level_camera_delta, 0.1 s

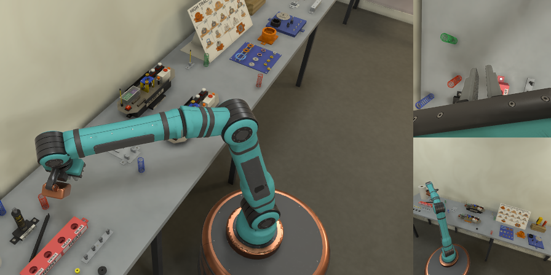R -372 1103 840, 2 95 31, 99 3 -16, 14. Camera 2125, 4 73 68, 100 -6 0

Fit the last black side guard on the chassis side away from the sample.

R460494443504495498500
